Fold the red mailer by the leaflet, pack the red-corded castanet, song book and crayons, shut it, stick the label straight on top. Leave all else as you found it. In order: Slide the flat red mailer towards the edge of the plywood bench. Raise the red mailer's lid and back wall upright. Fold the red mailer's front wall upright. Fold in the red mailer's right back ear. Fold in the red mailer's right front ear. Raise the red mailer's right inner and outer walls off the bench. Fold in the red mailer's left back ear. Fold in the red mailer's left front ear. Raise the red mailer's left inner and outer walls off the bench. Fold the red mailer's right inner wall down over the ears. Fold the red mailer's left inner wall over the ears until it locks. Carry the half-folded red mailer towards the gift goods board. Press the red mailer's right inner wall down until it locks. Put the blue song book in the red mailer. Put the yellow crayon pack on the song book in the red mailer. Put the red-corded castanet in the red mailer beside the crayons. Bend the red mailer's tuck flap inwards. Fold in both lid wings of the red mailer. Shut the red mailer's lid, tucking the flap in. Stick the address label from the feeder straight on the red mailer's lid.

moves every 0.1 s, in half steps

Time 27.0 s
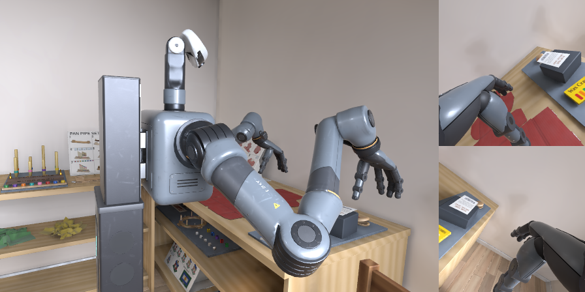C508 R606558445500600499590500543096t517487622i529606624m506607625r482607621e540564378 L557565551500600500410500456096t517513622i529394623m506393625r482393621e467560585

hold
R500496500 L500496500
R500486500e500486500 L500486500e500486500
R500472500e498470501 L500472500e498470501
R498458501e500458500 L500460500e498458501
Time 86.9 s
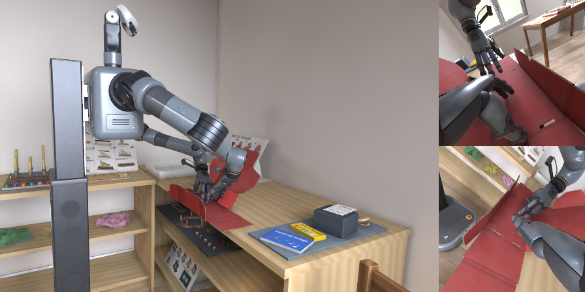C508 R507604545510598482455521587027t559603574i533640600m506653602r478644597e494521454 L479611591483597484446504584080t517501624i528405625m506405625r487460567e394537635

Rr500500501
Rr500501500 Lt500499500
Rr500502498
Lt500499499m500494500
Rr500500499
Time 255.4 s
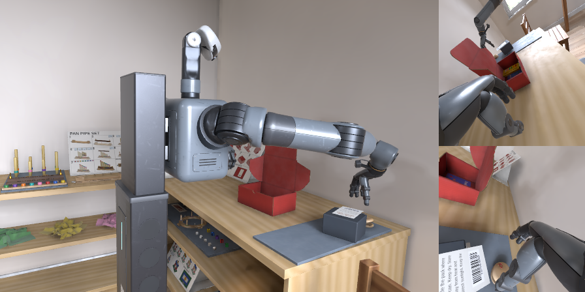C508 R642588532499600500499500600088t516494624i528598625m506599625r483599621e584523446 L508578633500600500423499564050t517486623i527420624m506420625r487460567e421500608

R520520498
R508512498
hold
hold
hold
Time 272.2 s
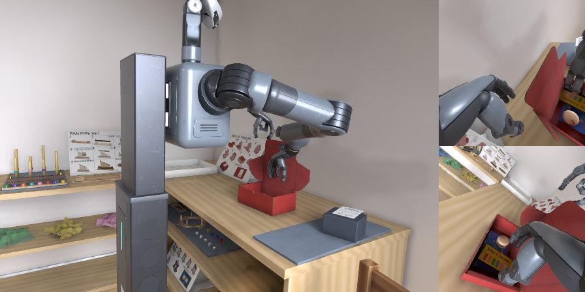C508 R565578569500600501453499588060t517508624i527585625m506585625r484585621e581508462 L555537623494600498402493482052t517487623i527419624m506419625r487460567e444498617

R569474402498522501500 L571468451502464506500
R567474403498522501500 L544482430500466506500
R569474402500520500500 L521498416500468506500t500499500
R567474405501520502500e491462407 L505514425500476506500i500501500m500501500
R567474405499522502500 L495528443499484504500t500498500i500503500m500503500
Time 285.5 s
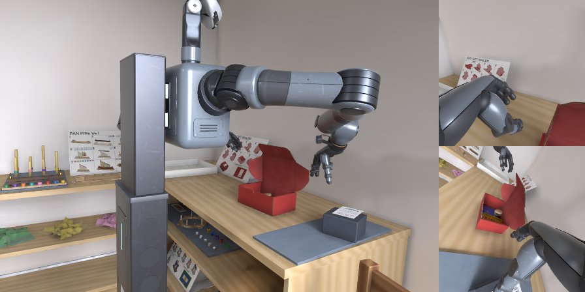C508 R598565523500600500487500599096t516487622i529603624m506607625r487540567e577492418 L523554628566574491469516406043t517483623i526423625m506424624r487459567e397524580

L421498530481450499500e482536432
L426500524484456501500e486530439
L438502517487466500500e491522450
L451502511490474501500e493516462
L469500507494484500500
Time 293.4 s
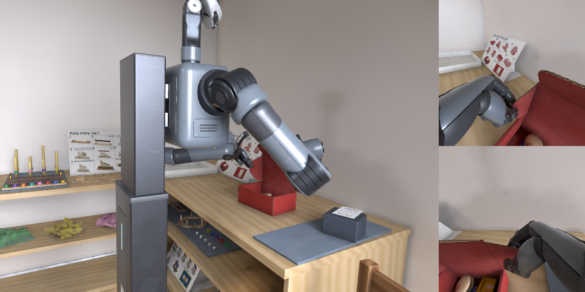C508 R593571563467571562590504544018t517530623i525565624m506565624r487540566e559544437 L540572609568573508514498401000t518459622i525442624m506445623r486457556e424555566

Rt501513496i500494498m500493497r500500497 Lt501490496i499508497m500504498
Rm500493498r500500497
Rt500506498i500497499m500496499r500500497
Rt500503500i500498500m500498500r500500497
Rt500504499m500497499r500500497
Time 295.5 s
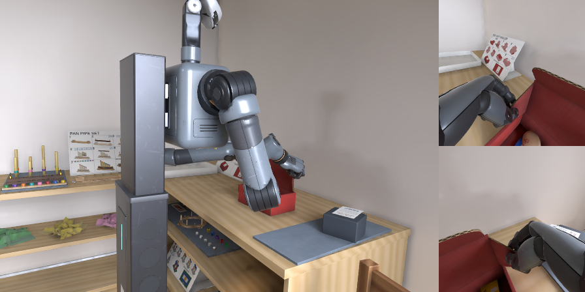C508 R579571561514572568597503478000t518542621i524557624m506557623r486543557e532561448 L541572607568573508514498401000t518460622i525441625m506446623r486457556e425556566

R466508519498530499500e497498545 L503500495
R469506522498524501500e506494542 L503500495
R471506523498516501500i499493498m500496498e503496539 L505500496
R476506524498508501500 L503498497
R481506520t499509497i499493498m500498499 L503498497t501488496i499510497m500502499
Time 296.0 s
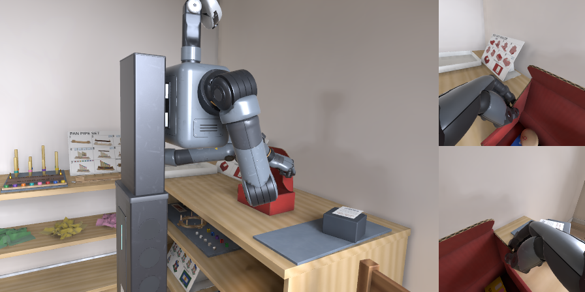C508 R574572565525573564592501462000t520541622i525559624m506555623r486543557e531560458 L541572606567573508514498401001t519460622i525440625m506446622r486457556e425556565

R486506515 L501500496
R488510508502498499500 L498502494501502498500
R486514502 L495508491503504495500
R482522495503496497500t497510496m500499500 L488516487504504493500t499488495m500501500
R476532490506496492500 L483522484506502492500e466490483
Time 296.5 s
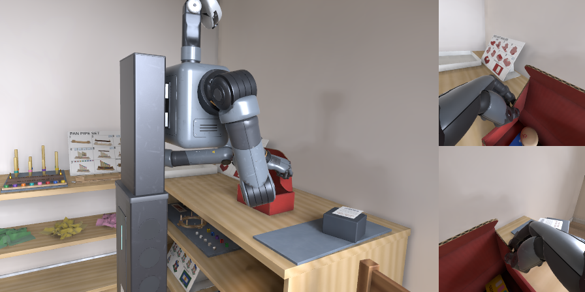C508 R570574565528570565592499461000t519541622i525560625m506555623r486543557e530561458 L539575605570570510514500401001t519461623i525439625m506447622r486457556e422556563

R475540487508496491500 L480530481507502489500e463488480
R475544487508496491500 L480534481509502489500
R478546490506498492500 L482536482507502489500m500502499
R483546493506498492500 L487534485505504490500
R488538495505496494500 L491526490504504493500
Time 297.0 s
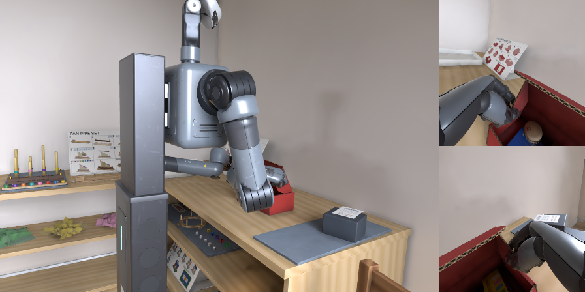C508 R565581561535562571592493461001t518541622i525561625m506556623r486543557e527562450 L534583601577562515514506401001t519461623i525439625m506448622r486457556e414553556

R493530498501496498500e505498490 L496518493503502495500
R496520501500498500500 L499510496
L501504498
R501512504
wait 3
R501510504t499507497i499493498m500499499 Lm500500501
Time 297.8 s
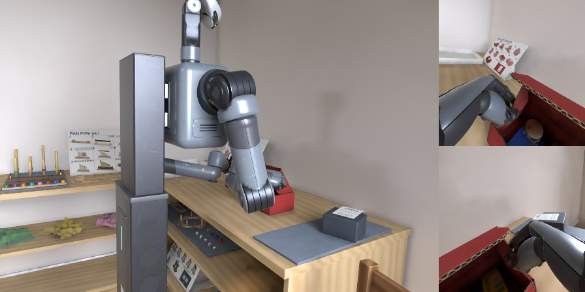C508 R564583561536560571592492461001t518540622i525561625m506555623r486543557e528562449 L534584600578561516515507401001t518461623i525439625m506448623r486457556e413553554

Rt500503499i500498499m500499500
Rt500499500i500501500m500501500
Rt500499500i500501500m500502500
Rt499498500i500501500m500502500
Rt499498500i500501500m500503500
Rm500502500
Rt500499500
Rt500498500i500501499m500502500
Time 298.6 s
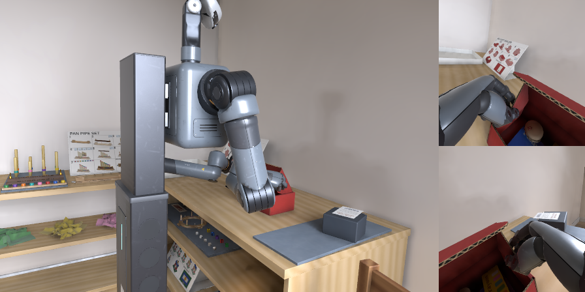C508 R564584561535561571592492462008t518538622i525565625m506559623r486543557e528562449 L534584600578561516515507401001t519461623i525439625m506447623r486457556e413553554

Rt500493501i500503500m500506501r500498504
Rt499492501i500503499r500497506 Lt499487494m500500499
Rt499493501r500498507
Rt499495501i500502500m500503501r500499506
Rt499494500i500504500m500505500r500500504
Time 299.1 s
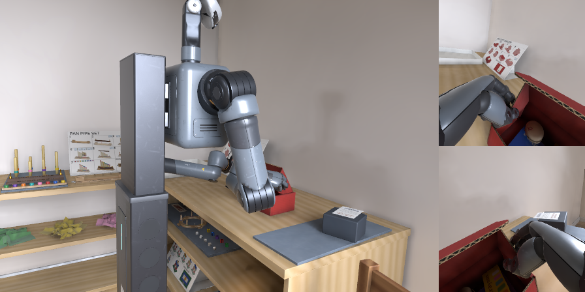C508 R564584561535561571592493462022t517529623i526569624m506565624r487540564e528562449 L534584600578561516515507401001t518460622i525439625m506447623r486457556e413553554

hold
Ri500503500r500500501
Rt500498500i500502500m500502500r500500501
R498498499
R494494493500502500500t500496500i500503500m500503500
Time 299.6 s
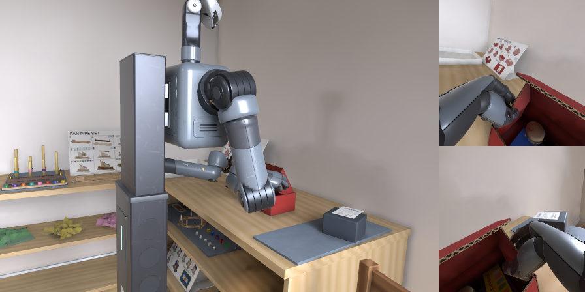C508 R564584561535561571592493462031t517524623i526573624m506570624r487540566e528562449 L534584600578561516515507401001t518460622i525440625m506446623r486457556e413553555

R488490489500504500500i500503500m500503500
R484484482500504500500t500496500i500503500m500504500
R486476467t500496500i500503500m500504500
R489470451499500502500t500496500m500504500
R501468448495490506500t500495500i500501500m500504500e511492440
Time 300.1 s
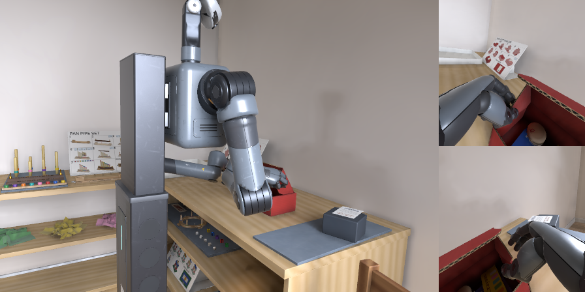C508 R561580555536561570591493460041t516519623i526578624m506575624r487540567e525562443 L534584600578561516514507401000t517460622i525440625m506446623r486457556e413553555

R510468451494476508500e529482429
R517472466491464513500t500495500i500503500m500505500e541474427
R521476479488456516500t500497500i500502500m500503500e552466436
R521476487489450518500t500494500i500505500m500506500e563458446
R522476489489450518500t500498500i500502500m500502500e570448450
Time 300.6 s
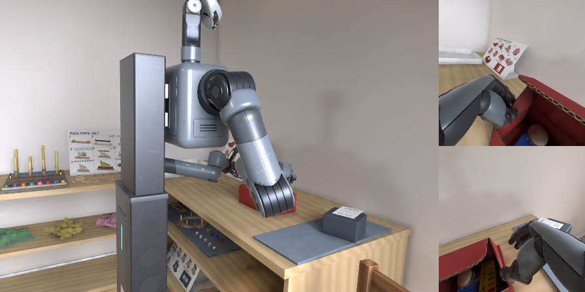C508 R563573546508569572599501488051t516513623i527581624m506581624r487540567e537555425 L534584600578561515514507401000t517460622i525441625m506446623r486457556e413553555

R522476489489450518500t500494500i501506500m500506500e579438457
R522476491489450518500t500498500i500502500m500501500e582428467
R520476492486448517500t501493500i501507500m500506500e584418475
R521476494486450517500t501498500i500501500m500501500e583412485
R522474504488454516500t500493500i501506500m500507500
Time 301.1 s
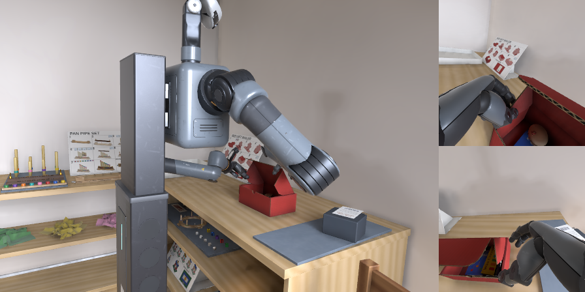C508 R567566543461575554591520537065t517506623i527588625m506587624r487540567e558535417 L534584600578561515514507401000t517460622i525441625m506446623r486457556e413553555

R518470520490462516500t500499500i500501500m500502500
R510466547493474511500t500495500i500505500m500505500 Lt502488496m500501501
R499466573495484506500
R482472591 L501502502500502500500
R465482598
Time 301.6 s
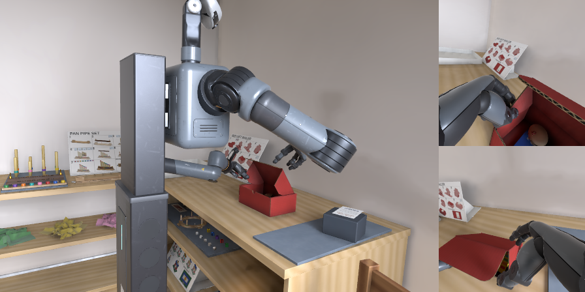C508 R567558557445573539578529555075t517501623i528593625m506593625r487540567e571528433 L534584600578561515514507401000t517460622i525441625m506446624r486457556e413553555

R450494597e505518599
R440504593t500501500i500499500m500499500e497516595
R443512580502500499500
R451516561503500497500t500504500i500497500m500497500
R465522538506502492500t500504500i500498500m500499500
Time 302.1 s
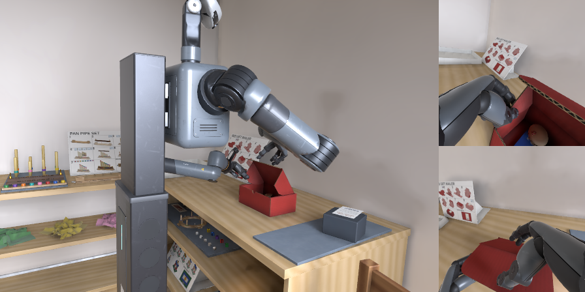C508 R553559579445574539578528556073t517502623i528592625m506592624r487540567e570533456 L534584600578561515514507401000t517460622i525441625m506446624r486457556e413553555

R475526520507502489500t500509501i500496501m500496500r500500498
R481528506512500484500t500502500i500499500m500499500r500501500
R485526500516500478500t500507500i500497500m500497500r500500499
R489520497516500478500t500511500i500494500m500495500r500500497
R491514497513500481500t500498500i500499500m500499500r500500501 L502500499
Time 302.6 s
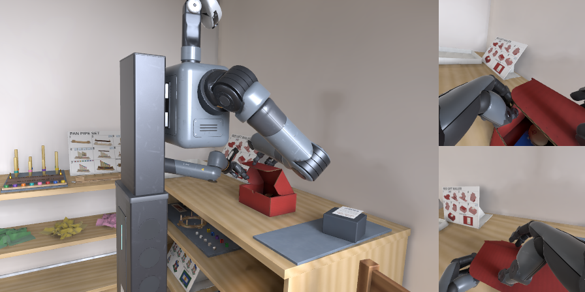C508 R549565582456576547581512557064t517508624i527588625m506588625r487541566e565539455 L534585600578561515514507401000t517460622i525441625m506446624r486457556e413553555

R495512497507500489500 Lt502486495i499511496m500502499
R498508499t499492500
Rr500500502
Rt498496500r500500502
Rt498498499
Rr500500502
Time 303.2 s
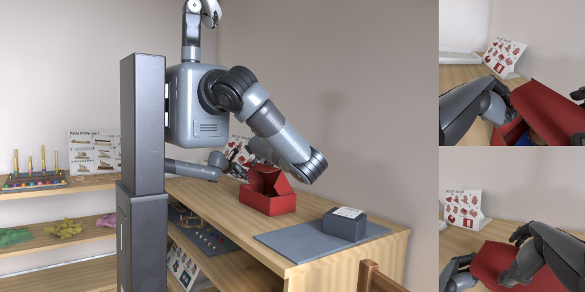C508 R548565581461577551582503558068t517503624i527587625m506588624r487540567e563541454 L534585600578561515514507401000t517460622i525441625m506446624r486457556e413553555

R500508500 Lt503490496i499508497
Rt499501500 Lt501496499i500503499m500501500
Lt500501500i500499500m500499500
Rt499502500 Lt500501500i500499500m500498500
Lt500502500i500498500m500497500
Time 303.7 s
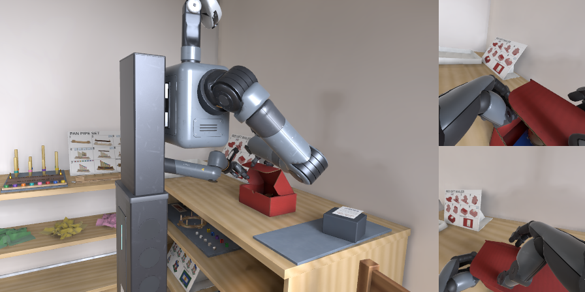C508 R548565581461577550582503558068t517503623i527587625m506588624r487540567e563541455 L534584600578561515513507401004t517462623i525439625m506444624r486457556e413553555

Rt499503500 Lt500502500i500498500m500497500
Lt500503500i500497500m500496500
Rr500501500 Li500497500
Rt499503501
Lt500502500i500501500m500498500r500502505
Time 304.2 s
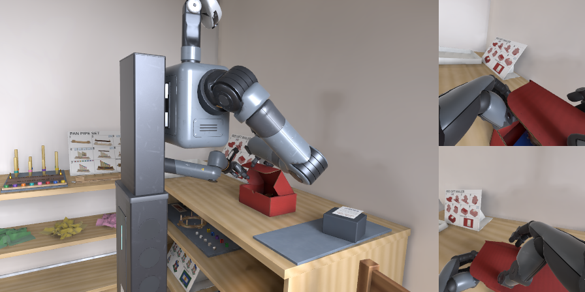C508 R548566581461577551582504558067t516504623i527587625m506588624r487540567e563541455 L534584600578561515513507401010t517465623i525436625m506440624r486457556e413553555

Lt500504500i500500499m500496500r500501505
Rt500503500 Lt500507501i500498500m500494501r500501505
Lm500496500r500501506
Rt500503500 Li500498500r500501505
Lt500503500i500498500m500498500r500501504
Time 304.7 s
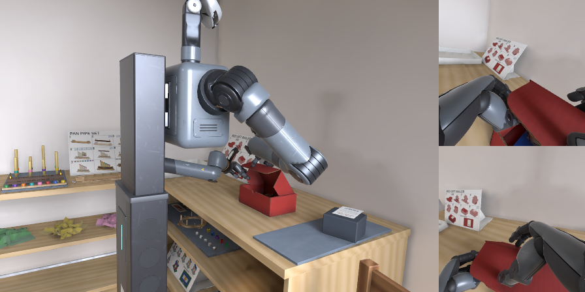C508 R548566581461577551581504558065t516506624i527587625m506588624r487541567e563541454 L534584600578561515513507401021t517472624i525434625m506435624r487460565e413553555

Lt500504500i500496500m500496500r500500502
hold
Rr500499500
Rt500502500
hold
Lt500502500i500499500m500499500
L497498503
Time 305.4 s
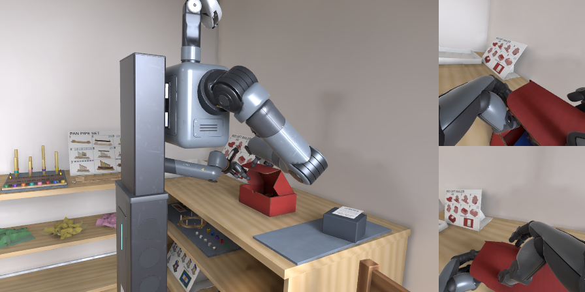C508 R548566582461577551581504558065t517506624i527587625m506588624r487540567e563541454 L534584600578561515513507401029t516476624i526430625m506430624r487460567e413553555

L491494505500502500500i500499500m500498500
Rr500501499 L483488507500504500500t500503500i500497500m500497500
L476484511500506500500i500498500
Rt500501499 L462478518501506502500t500505500i500496500m500496500e459466517
L451472525503508503500t500502500i500498500m500498500e446452522
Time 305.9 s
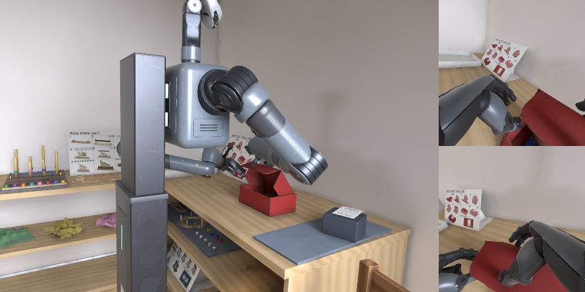C508 R548566582460577550581504558065t517506623i527587625m506588624r487541566e563541454 L527580603578562512509507401037t516480624i526426625m506426625r487460567e406548557

Rr500500501 L452472535506518507500t500505500i500495500m500495500e444438538
Rt500501500 L463476543512532511500t500502500i500498500m500498500e448426557
L481484548517546516500t500505500i500495500m500495500e464418582
L499490552521554521500t500502500i500499500m500499500e484412601
L508494556524560524500t501505500i500495500m500495500e503406606
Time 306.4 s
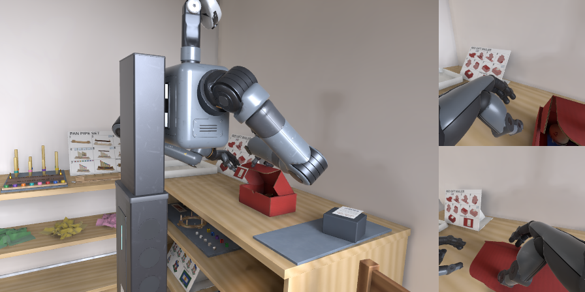C508 R548566581461577550582504558065t517506623i527587625m506588624r487541567e563541454 L521575615569572493470520407046t516485624i526422625m506422625r487460567e396528575

Rt499501501 L510494555526562524500t501502500i500498500m500499500e519408597
L510494553525564522500t500505500i500495500m500495500
Rr500499501 L513496550523562522500t500502500i500498500m500498500
L522498546520562523500t500506500i501495500m500494500
Rt499501500 L531500541517562522500t500502500i500498500m500498500
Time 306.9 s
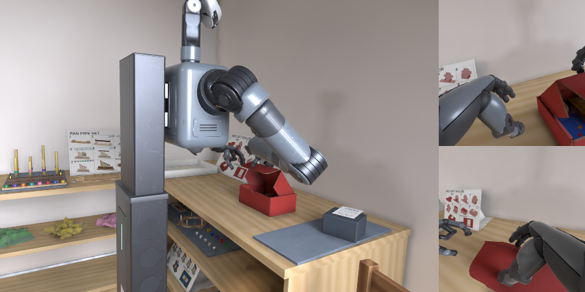C508 R548566581461577550582504558065t517506624i527587625m506588624r487540567e563541454 L525575627543587476419525446058t517490624i527416625m506416625r487460567e406507598

L539502534514560519500t500506500i501494500m500494500
L547504530512560519500t500502500i500498500m500498500e589498553
Rr500501500 L550504529510560520500t500507500i501493500m500493500
Rr500501499 L551508524508558520500t500503500i500498500m500498500
L554506521510560518500t500508500i501493500m500493500
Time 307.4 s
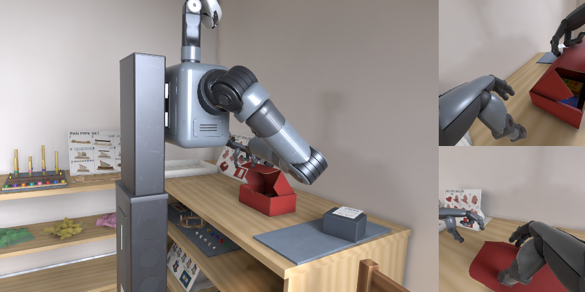C508 R548566581461577550582504558065t517506624i527587625m506588624r487540567e563541454 L536577635511595471401512500070t517496624i528410625m506410625r487460567e431508612

L557506516510560518500t500503500i500497500m500497500
L561506501509558516500t500507500i501493500m500493500
Rt499501499 L567506480508556512500t500503500i500497500m500497500
R502500499502500499500 L572508453507552504500t500507500i501494500m500493500
L575510436506548500500t500503500i500497500m500496500
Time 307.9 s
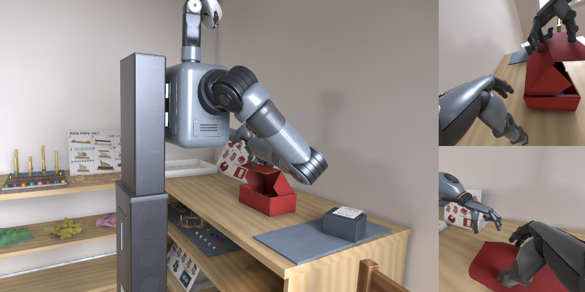C508 R548566582461577551582504558066t517505623i527587625m506588624r487540566e563541454 L553580630489597478413501550088t516506624i528401625m506402625r487460567e464514614

L573514424506546498500t500506499i500495500m500493500
L571518424506544498500t501503500m500496500
Rt498501500 L561528432503536497500t501504499i500496499m500496500
L546540444501526498500
Rt498501501 L527556458
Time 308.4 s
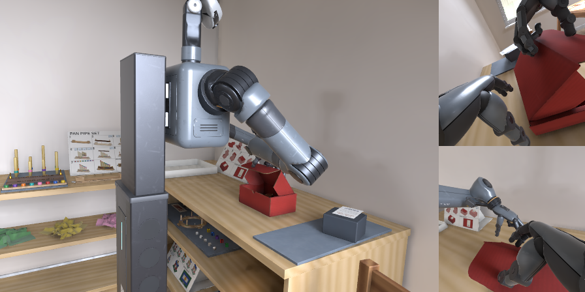C508 R548566581461576551582504558066t517506623i527587625m506588624r487540566e563541454 L567586613484598485433500574096t517510623i529396624m506396625r487460567e487518605

L516562470502504499500m500499500
R498502501 L503558476
L498546480
L496526487t500501500
L495514489
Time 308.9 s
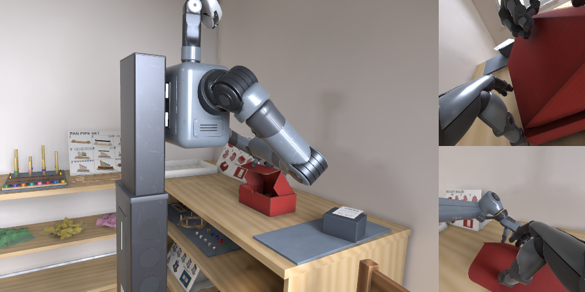C508 R548566581461577551582504558066t516505624i527587625m506588624r487540566e563541454 L569599607484598486435500576096t516512622i529396624m506395625r487460567e491523599

Rt500501500 L494504495
R500500500 Lt502498501
Lt502497501
Lt503497501
R500500500501500498500t501502499
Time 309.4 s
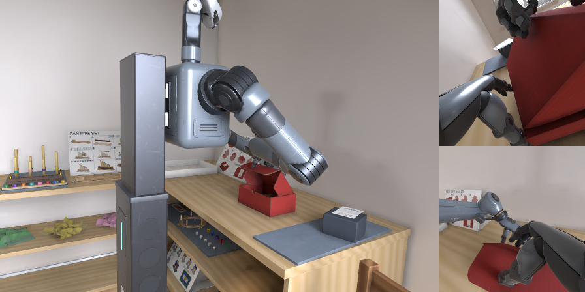C508 R548566581461577551582503558066t516505624i527587625m506588624r487540566e563541454 L568599607484598487435500576096t516512622i529396624m506395625r487460567e490524600

R500504494507502489500 L500500494
R502510485515504479500t501501500i500501500m500501500e481520472 L503500489500500500500t503498501
R502516480523504466500e465532460 L503500482500502500500
R502522480530504455500t498500500i500502500m500502500e446546453 L506500479500504500500
R503526489533502450500m500501500e432552460 L505500482
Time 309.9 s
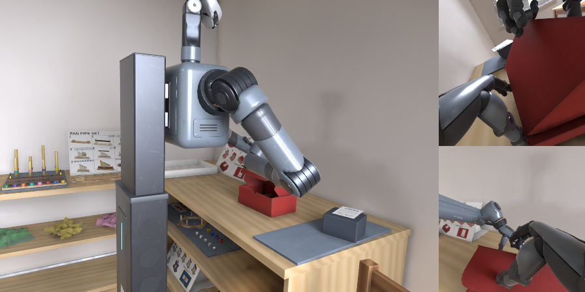C508 R550569578484573566580470553070t518502623i527589625m506589624r487540566e556548447 L569599603484598487436500577096t517511623i529397624m506395625r487460567e490524599

R503528497533502450500t498504500i500498500m500498500e424550471 L504500484500502500500
R502532501530500455500t499508501i500498500e427542480 Li500498499
R502536501526498463500t499513501i500496500m500495500r500500499e447530489 L500502494498502501500i500496499
R506536500517498474500t500518500i500494500m500494499r500501498
R509530503512500486500t500519499i500493500m500493499r500501498 Li500495499
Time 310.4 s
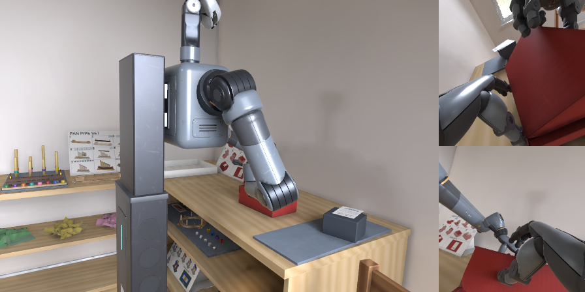C508 R549573578507560580563435543059t518508624i527584625m506583624r487541559e541557442 L570599603484598487435499576096t517510623i529398625m506395625r487460567e490524599

R512518505509498495500t500518499i500493500m500494499r500501498
R512512505506498498500t498498500i500503500m500503501r500499508 Lt502500500i501494498
R512508505r500499510 L496502493
Rt498495500r500499512
Rt498498500r500500510 Li501494498
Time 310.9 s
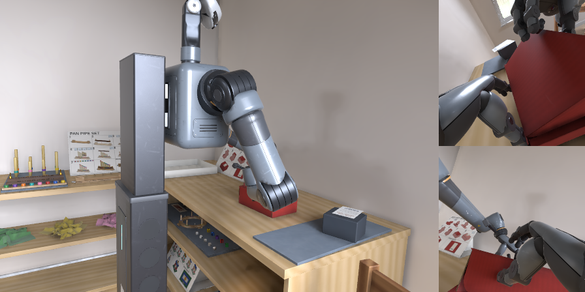C508 R550575578508558581562433541063t518505624i527585625m506585625r487540568e541557442 L570599602484598487436499577096t517510623i529397624m506395625r487460567e490524600

Rt497501500r500500503 Lt502501500i501494498
Rt497502500r500500499 Lt501501500
Rt497501500r500500497
R503506497501498498500t498505500i500498500m500498500 L500502492498500501500
R503510491503498495500t499508500i500497500m500496499r500500497 L501502489498498501500
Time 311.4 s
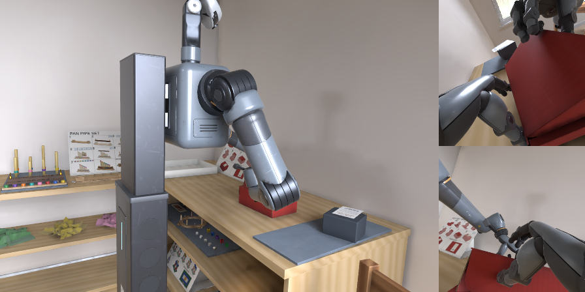C508 R550575578507557582561433542062t518505624i527584625m506584625r487540567e542556441 L570600602484598486436500576096t517511623i529394624m506395625r487460567e490524600

R501514483504496493500r500500497 L500500487500498500500t501501499
R498516480506496492500r500500497 L499500490500498500500
R492520481r500500497 L498500494i500498499
R488520487r500500497 L499500498i500499500
R488518489r500500497 Li500501500
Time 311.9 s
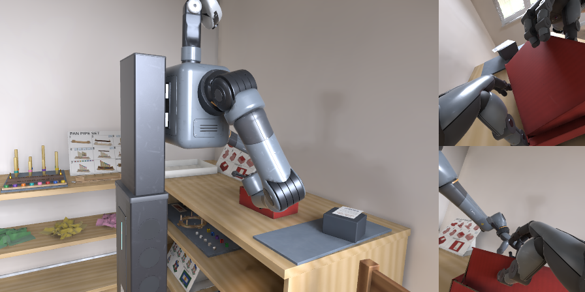C508 R548580573507554584558430541059t518507624i527582625m506581624r487542564e544555438 L570600600484598486435500576096t518511622i529392623m506395625r487460567e488524600

R491514492500500500500
R496508495 Li500502501
Rr500499498 Lt500499500i500502501
Lt500498500
R500500500
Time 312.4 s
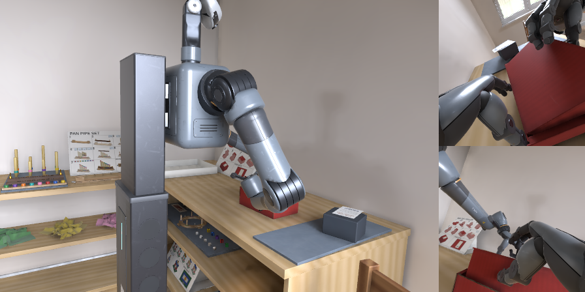C508 R547581573506555583558430542059t518507624i527582625m506581624r487542563e544555438 L570599600484598486435500576096t517509622i529395624m506395625r487460567e488524600

Lt501497501
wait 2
Li500501500
hold
Lt500498500
hold
Lt500499500
hold
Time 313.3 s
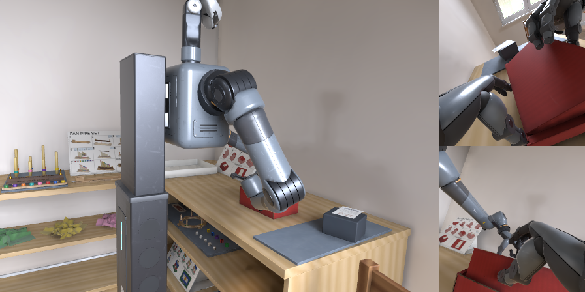C508 R547581573506555583558430542059t518507624i527582625m506581624r487542562e544555438 L570599600484598486435500576094t517506622i529396624m506395625r487460567e488524600

hold
Lt501499500
hold
hold
Lt501499501
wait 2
Li500502500
Lt501500500i500500501
Lt501501499
Li500500501
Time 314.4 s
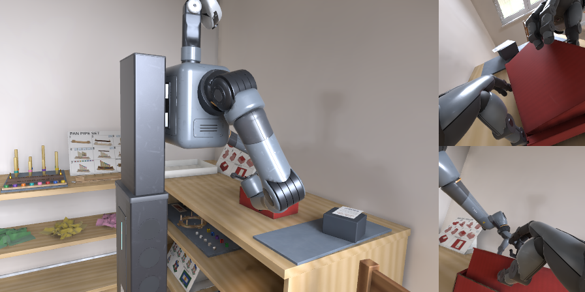C508 R547581573506555583558430542059t518507624i527582625m506581624r487542562e544555438 L570599600484598486435500576094t518506623i529396624m506395625r487460567e488524600

Li500499500
R498502494497498503500 Lt501499501
R497504489494496508500 Lt501499501
R494506481489494512500t499505500m500501501r500499500
R492508473486490515500t499500500i500502500m500503501r500500502
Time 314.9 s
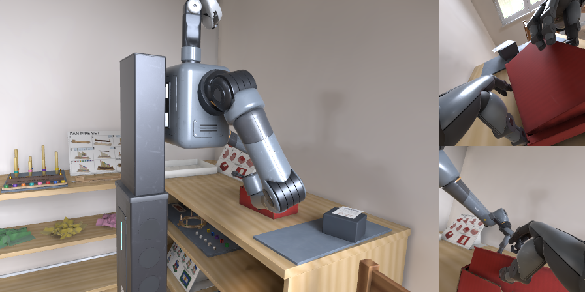C508 R546582571501559580560435547054t517511624i527582625m506581624r487541562e544554435 L570600600484598486435500576094t518506623i529395624m506395625r487460567e488524600

R489510470484488517500t499496500i500504500m500505501r500500502 Lt500501499
R488510472484490517500t500497500i500502500m500502500r500500502
R485512479483492520500t500494500i501506500m500506500r500500503
R487516485483496520500t500498500i500502500m500502500
R488520489483500520500t500494500i501506500m500506500r500499503 Lt499503501
